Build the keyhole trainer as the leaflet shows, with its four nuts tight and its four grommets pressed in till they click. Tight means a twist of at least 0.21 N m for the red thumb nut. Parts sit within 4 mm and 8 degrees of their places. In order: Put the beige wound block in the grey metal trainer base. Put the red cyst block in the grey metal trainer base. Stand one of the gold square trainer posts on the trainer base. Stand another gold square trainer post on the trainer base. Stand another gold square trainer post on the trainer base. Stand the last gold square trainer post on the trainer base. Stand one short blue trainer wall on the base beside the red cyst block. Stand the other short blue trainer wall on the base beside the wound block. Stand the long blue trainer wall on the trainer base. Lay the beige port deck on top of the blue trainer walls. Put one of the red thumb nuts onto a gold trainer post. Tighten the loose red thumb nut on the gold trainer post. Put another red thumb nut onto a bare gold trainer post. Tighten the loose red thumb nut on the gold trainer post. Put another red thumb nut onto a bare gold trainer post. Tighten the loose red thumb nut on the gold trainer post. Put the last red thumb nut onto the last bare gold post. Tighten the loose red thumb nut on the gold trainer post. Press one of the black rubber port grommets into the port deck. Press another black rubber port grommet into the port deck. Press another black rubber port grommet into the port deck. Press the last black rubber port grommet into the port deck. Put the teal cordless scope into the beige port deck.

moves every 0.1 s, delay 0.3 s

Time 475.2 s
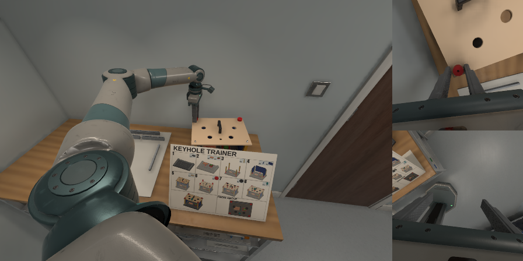C541 R616557259500600500567500426128e638505178 L500636434500600499495499400036e433558383 E547541

L500498498500428501500
L500498498501428501500e504499501
L500498499501428500500
L500499499501428500500
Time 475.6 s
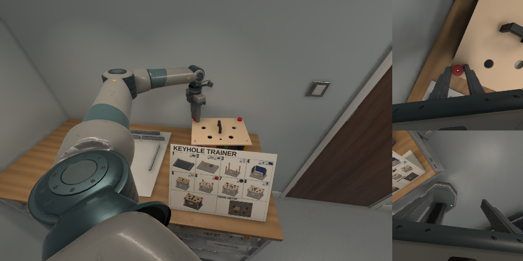C541 R616556259500600500567500426128e638505178 L500636434500600499568500426036e433558382 E547541

L500499499500428500500
L500499498500428500500
L500498498500428500500
L500498498500428500500e504498502
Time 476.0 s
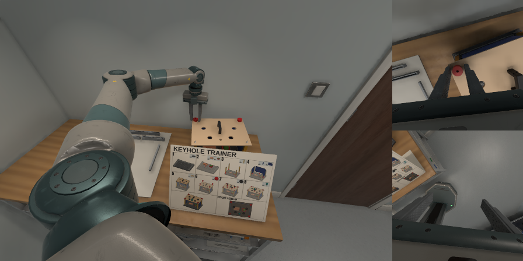C541 R616558259500600500567500426128e638505178 L500637434500600500600500497036e433559382 E547541

L500498498500428500500
L500498498500428500500
L500498499500432500500
L500499499500450500500
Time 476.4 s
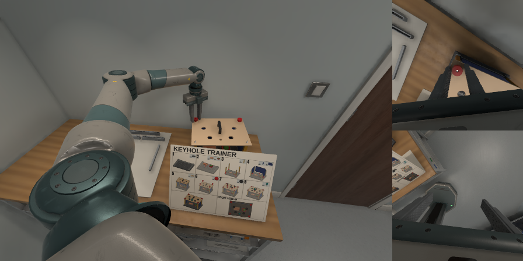C541 R616557259500600500567500426128e638505178 L500636434500600500572500569036e433558382 E547541

hold
hold
L500498498500496501464
hold
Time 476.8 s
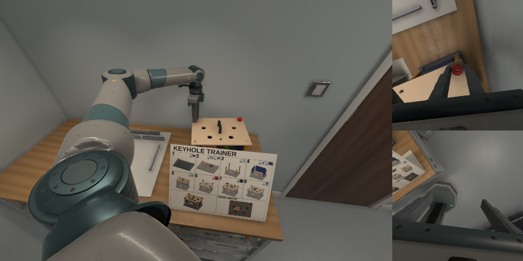C541 R616557259500600500567500426128e638505178 L501636434500600500520500598036e433558382 E547541

hold
hold
hold
hold
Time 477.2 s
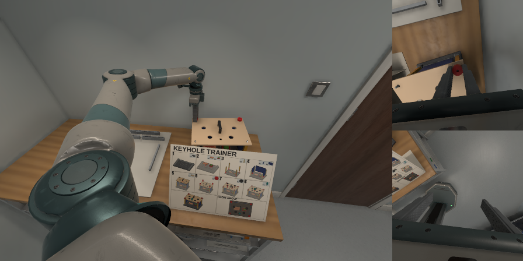C541 R616557259500600500567500426128e638505178 L500636434500600500516500599025e433558382 E547541

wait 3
L500497498
hold
hold
L499497498500522499500
L500497498500544499500
L500497498500562499500
L500497498500568500500e502498500
L500497498500571500500
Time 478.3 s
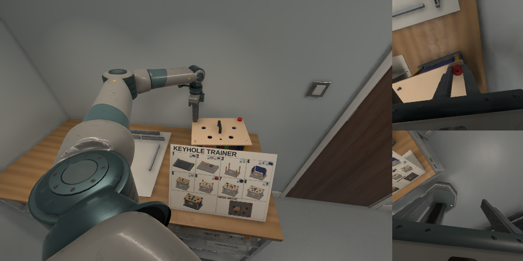C541 R616557259500600500567500426128e638505177 L500636434500600500535500594025e433558382 E547541

L500497498500571500500
L500497498500572500500
L500497498500572500500
L500497498500572500500
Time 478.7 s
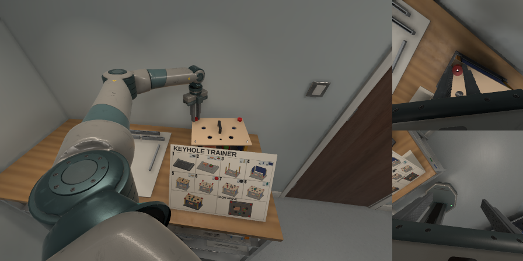C541 R616557259500600500567500426128e638505177 L500636434500600500590500544025e433558382 E547541

L500497498500572500500e503497501
L500497498500572499500
L500497498500572500500
L500497498500572500500
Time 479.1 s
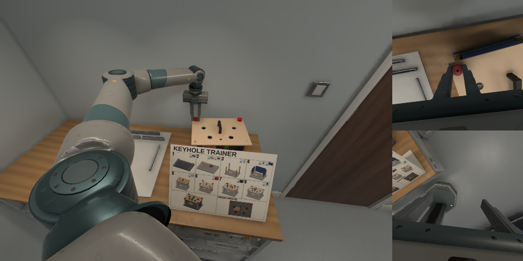C541 R616557259500600500567500426128e638505177 L500636434500600500594500467025e433559382 E547541

L501497498500572500500
L501497498500572500500
L501497498500572500500
L501497498500572500500
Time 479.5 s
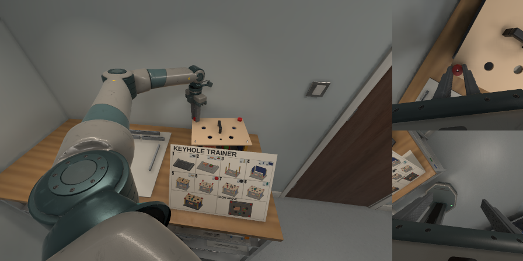C541 R616557259500600500567500426128e638505177 L500636434500600500542500409025e433558382 E547541

L500497498499572500500e504498501
L500497498499572499500
L500497498499572499500
L500497498500572499500
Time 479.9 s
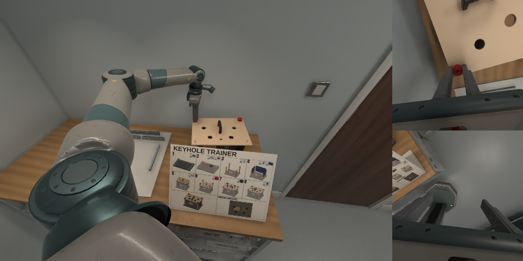C541 R616557259500600500567500426128e638505177 L500636434499600500465500406025e433559382 E547541

L500497498500572500500
L500497498500572500500
L500497498500572500500e505498502
L500497498500572500500
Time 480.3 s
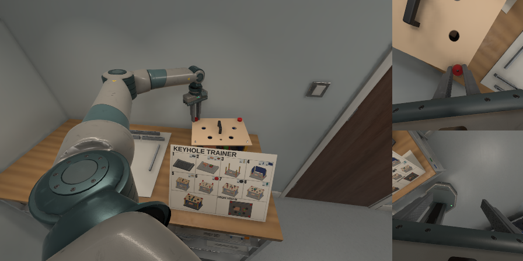C541 R616557259500600500567500426128e638505177 L500636434500600500408500460025e433559382 E547541

L500497498500568500500
L500497498500550499500
L500497499500529499511
hold
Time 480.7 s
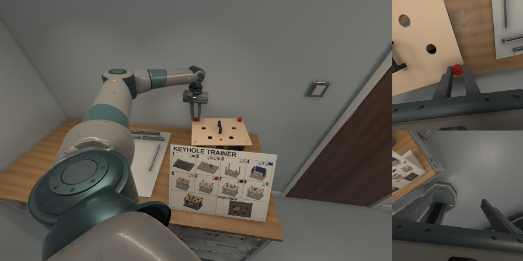C541 R616557259500600500567500426128e638505177 L500636434499600500407499536025e433558382 E547541

hold
hold
L499499498500496500500
L500499498500478500500
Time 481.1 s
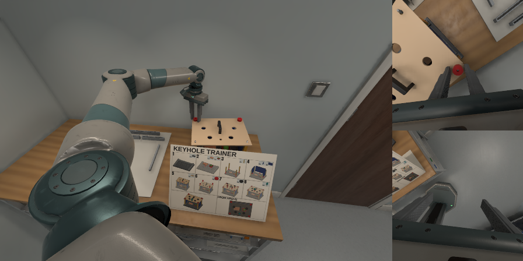C541 R616557259500600500567500426128e638505178 L501636434500600500419500559036e433558383 E547541

L500499498500456500500
L500498498500440500500
L500498498500432500500
L500499499500430500500e505498502
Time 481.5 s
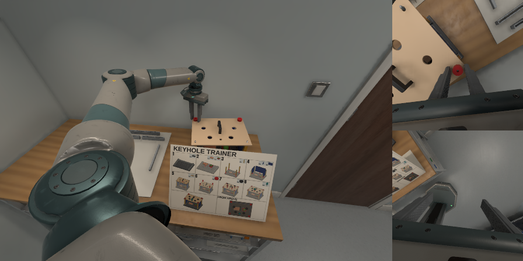C541 R616557259500600500567500426128e638505178 L500636434500600500409500542036e433558382 E547541

L499499499500429500500
L500499499500428500500
L500498498500428500500
L500498498500428500500
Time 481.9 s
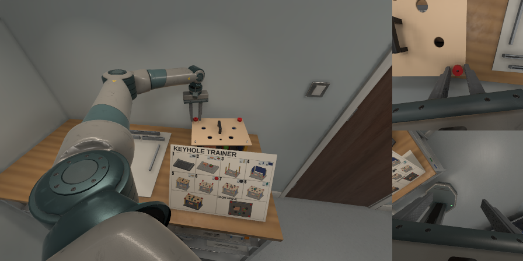C541 R616557259500600500567500426128e638505178 L500636434500600500405500468036e433558382 E547541

L500498498500428500500
L500498499500428500500
L499499499500428500500e503500501
L500499498500428500500
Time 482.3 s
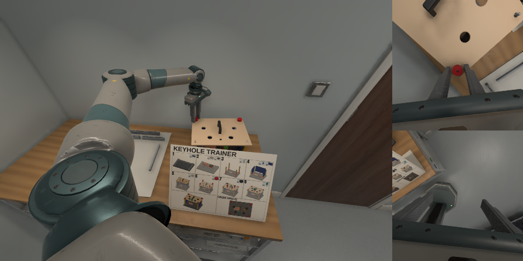C541 R616557259500600500567500426128e638505178 L501636434500600500457500410036e433559382 E547541

L500499498500428500500
L500498498500428500500
L499498499500428501500
L499498499500429501500e504499501
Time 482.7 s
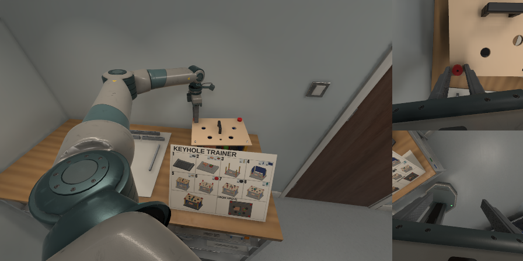C541 R616557259500600500567500426128e638505178 L501636434500600500534500406036e433559382 E547541

L500499498500429500500
L500499498501428500500
L500499498501428500500
L500498499500428500500
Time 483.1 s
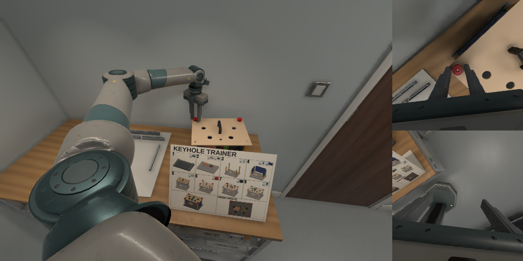C541 R616557259500600500567500426128e638505178 L500636434500600499591500458036e433559382 E547541

L500498499500428500500e505498502
L500498498500428500500
L500498498500428500500
L500498498500428500500
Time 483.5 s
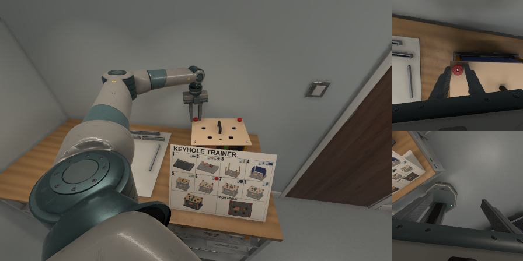C541 R616557259500600500567500426128e638505178 L500636434500600500593500536036e433559382 E547541

L500498499500432500500
L500499499500450501500
hold
L500499498500488500500
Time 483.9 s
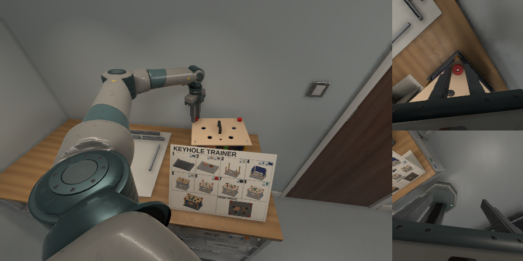C541 R616557259500600500567500426128e638505178 L500636434500600500540500591036e432559382 E547541

L500498498500496500464
hold
hold
hold
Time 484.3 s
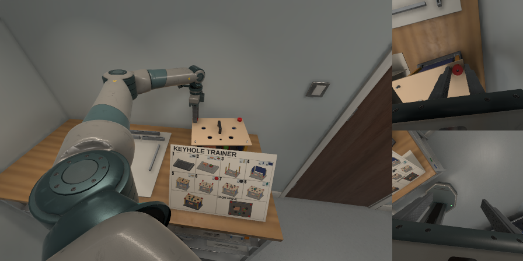C541 R616557259500600500567500426128e638505178 L500636434500600500517500599027e433559382 E547541

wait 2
L500498498500522500500
L500498498500544500500
L500498498500562500500e502498500
L500498498500568500500
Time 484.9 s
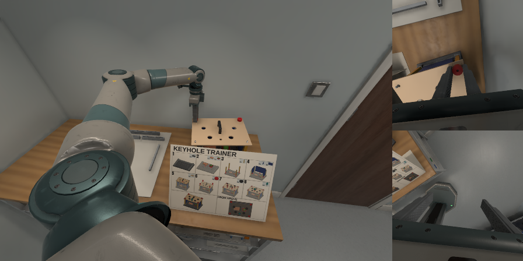C541 R616557259500600500567500426128e638505178 L500636434500600500521500598027e433559382 E547541

L500498499500571500500
L500498499500571500500
L500498499500572499500
L500498498500572499500
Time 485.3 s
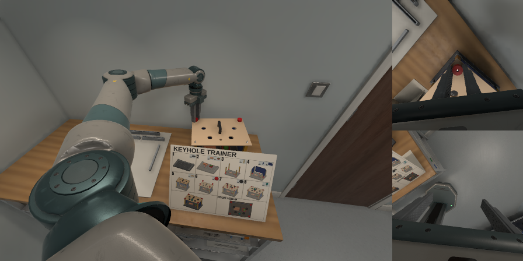C541 R616557259500600500567500426128e638505177 L500636434500600500580501561027e433559382 E547541

L500498498500572499500
L500498498500572499500e502497501
L500498498500572499500
L500498498500572499500
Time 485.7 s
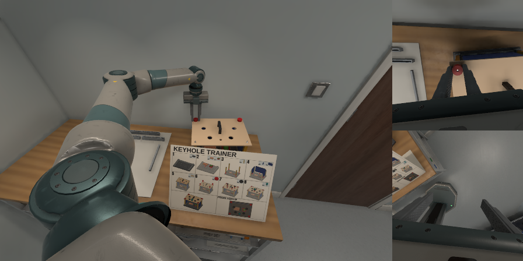C541 R616558259500600500567500426128e638505178 L500636434499600500599501486027e433559382 E547541

L500498499500572499500
L500498499500572499500
L500498498500572499500
L501498498500572499500
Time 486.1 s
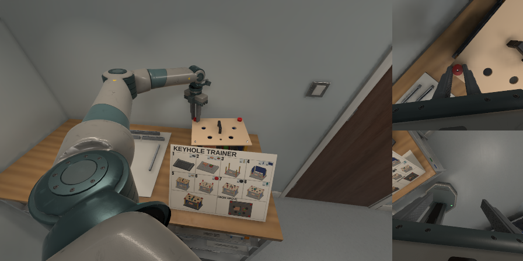C541 R616557259500600500567500426128e638505178 L500636434499600500559500419027e433558382 E547541

L501498498500572500500
L501498498499572500500e503498500
L501498498499572500500
L500498498499572500500
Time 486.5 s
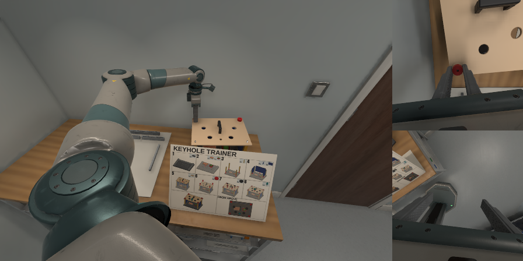C541 R616557259500600500567500426128e638505177 L500636434500600500484500401027e433559382 E547541

L500498498500572500500
L500498498500572500500
L500498498500572500500
L500498498499572500500
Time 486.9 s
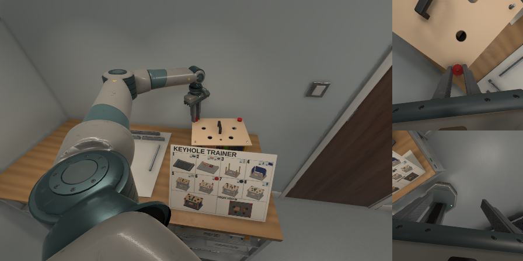C541 R616557259500600500567500426128e638505177 L500636434500600500418500442027e433559382 E547541

L500498498499572500500e504498501
L500498498500568500500
L500498498500550500500
L500498498500529500510
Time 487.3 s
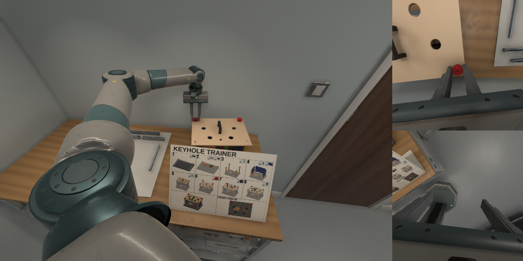C541 R616557259500600500567500426128e638505177 L500636434500600500402500518027e433559382 E547541

L500498498500512500509
hold
hold
L500498499500496500500
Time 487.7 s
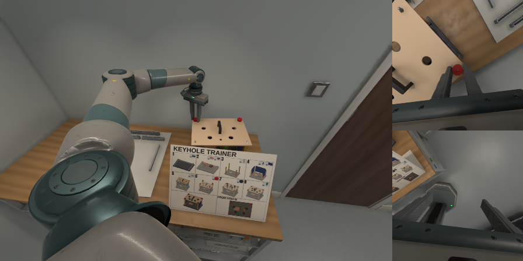C541 R616557259500600500567500426128e638505178 L500636434500600500418500558036e433558382 E547541

L500498499500478500500
L500498499500457500500
L499499498500440500500
L499499498500432500500
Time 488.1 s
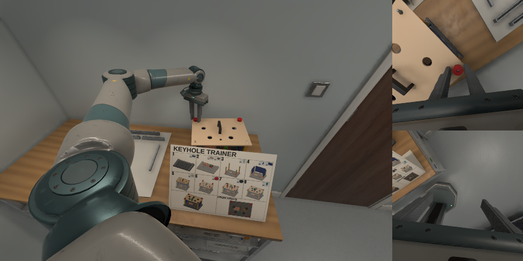C541 R616557259500600500567500426128e638505178 L501636434500600500415500553036e433558382 E547541

L499499498500430500500e503500501
L500498499500429500500
L500498499500428500500
L500498499500428500500
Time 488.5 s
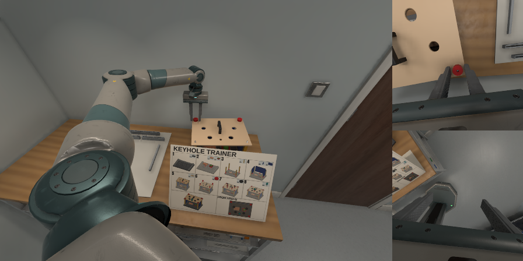C541 R616557259500600500567500426128e638505178 L500636434500600500401500487036e433559382 E547541

L500499498500428500500
L500499498501428500500e504498502
L500499498501428500500
L500498498501428500500
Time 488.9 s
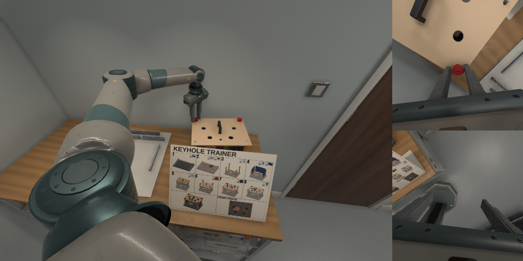C541 R616557259500600500567500426128e638505178 L500636434500600499440499420036e433559382 E547541

L500498499500428500500
L500498499500428500500
L500498499500428500500
L500499498500428500500
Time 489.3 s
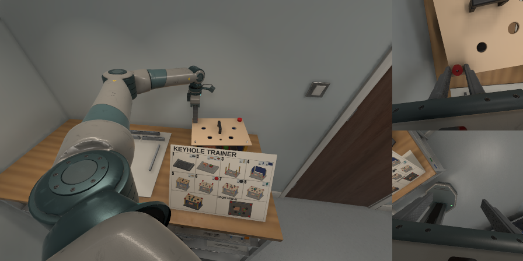C541 R616557259500600500567500426128e638505178 L500636434500600500515500401036e433558382 E547541

L499499498500429500500e504499502
L499499498500429500500
L500498499501428500500
L500498499501428500500
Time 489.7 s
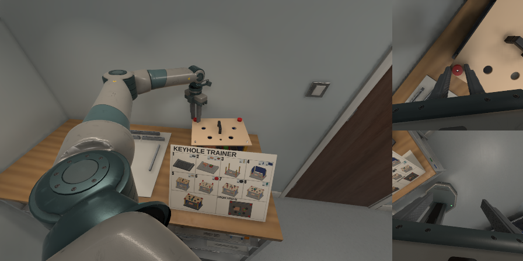C541 R616557259500600500567500426128e638505178 L500636434500600499581500441036e433559382 E547541

L500498499500428500500
L500498498500428500500
L500499498500428500500e505500502
L500499498500428501500
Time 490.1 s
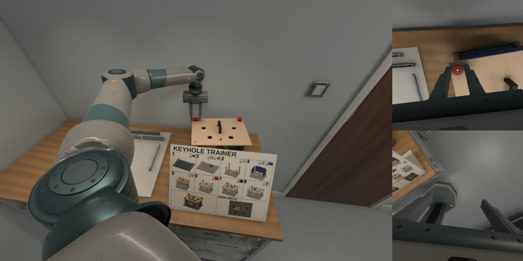C541 R616557259500600500567500426128e638505178 L500636434500600500599500517036e433559382 E547541

L500499498500428501500
L500498498500432500500
L500498498500450500500
hold
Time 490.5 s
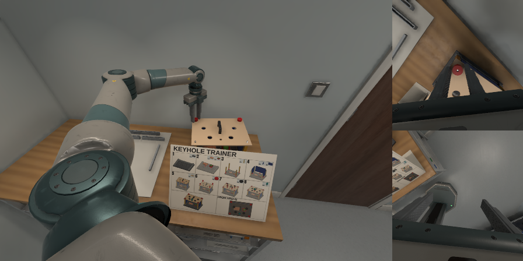C541 R616557259500600500567500426128e638505178 L500636434500600500557500582036e433559382 E547541

L500499499500488500500
L500499499500496500464
hold
hold
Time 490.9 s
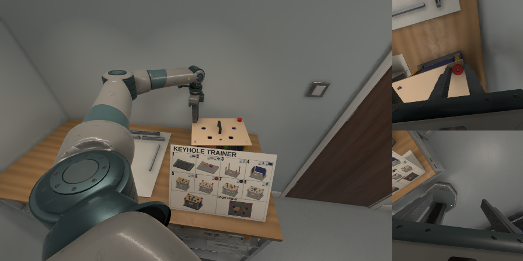C541 R616557259500600500567500426128e638505178 L500636434500600500518500598036e433559382 E547541

hold
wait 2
L500498498500523500500
L500498498500546500500e503497501
L500498498500564500500
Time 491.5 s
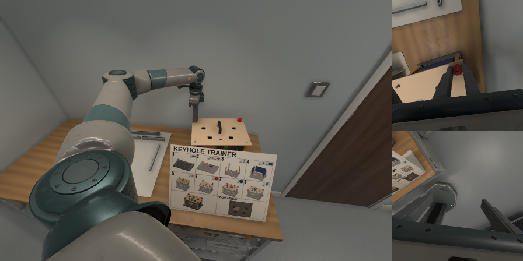C541 R616557259500600500567500426128e638505178 L500636434500600500517500599025e433559382 E547541

L500498498500571500500
L500498499500573500500
L500498499500574500500
L500498499500574499500
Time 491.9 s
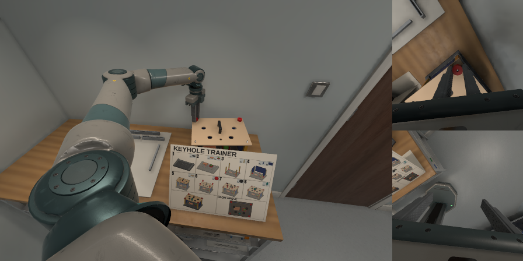C541 R616557259500600500567500426128e638505178 L500636434500600500568500573025e433558382 E547541

L500498498500575499500
L500498498500575499500e501498500
L500498498500575499500
L500498498500574499500
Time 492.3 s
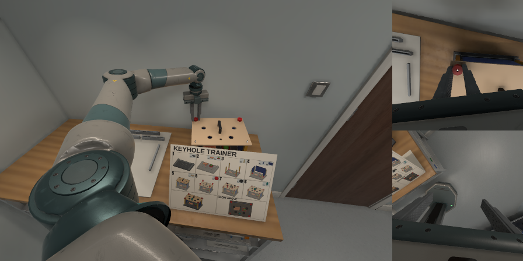C541 R616557259500600500567500426128e638505178 L500636434499600499600501501025e433559382 E547541

L500498499500574499500
L500498499500574499500
L500498498500575499500
L500498498500575499500e502498501
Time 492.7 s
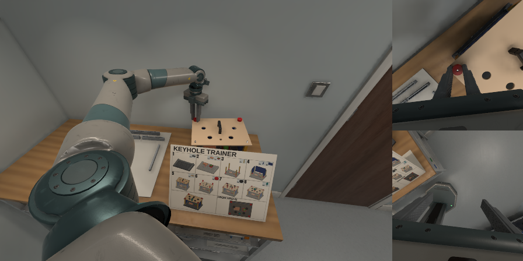C541 R616557259500600500567500426128e638505178 L500636434499600500568500427025e433559382 E547541

L500498498500575499500
L500498498499575500500
L500498498499575500500
L500498498500575500500
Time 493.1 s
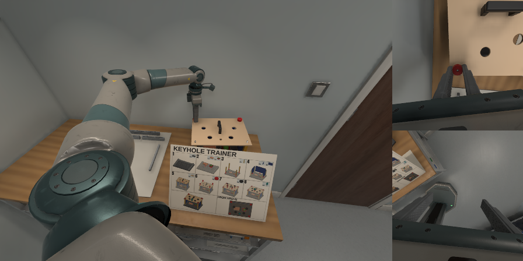C541 R616557259500600500567500426128e638505178 L500636434500600500493500400025e433558382 E547541

L501498498500575500500
L500498498500576500500
L500498498500576500500e505498502
L500498498500577500500
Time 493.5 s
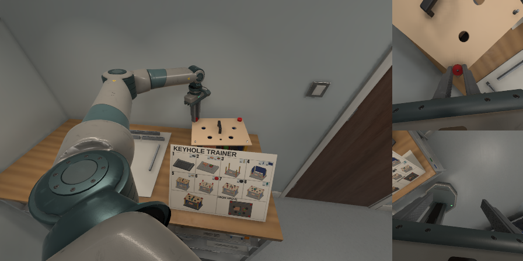C541 R616557259500600500567500426128e638505177 L500636434500600500423500436025e433558382 E547541

L500498499500573500500
L500498499500554500500
hold
hold
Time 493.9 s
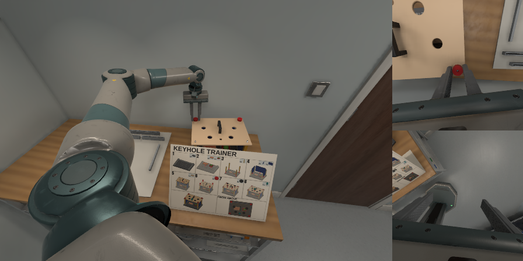C541 R616557259500600500567500426128e638505178 L500636434500600500401500513027e433558382 E547541

hold
hold
hold
L500498498500502500510
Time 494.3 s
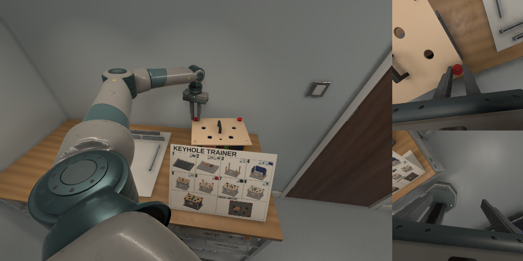C541 R616557259500600500567500426128e638505178 L500636434500600500407500537026e433558382 E547541

hold
hold
hold
hold
